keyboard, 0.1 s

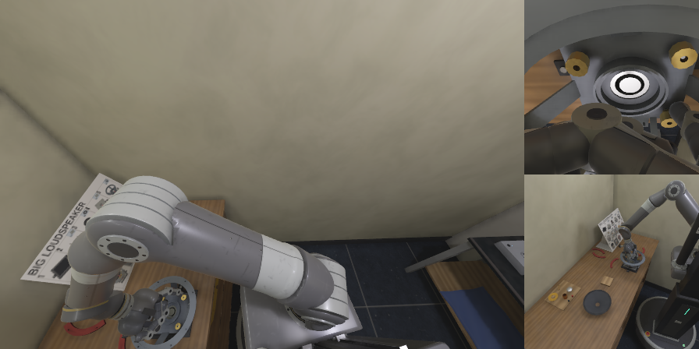R -324 792 28, 38 92 -10, 14 5 99, 19, tips 0 29 122, 30 -53 61, 0 71 182, -30 -55 58. Base. Camera 864, 0 75 66, 100 0 0

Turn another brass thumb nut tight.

> d5 f2 s7 x1 thumb 0 0 -3
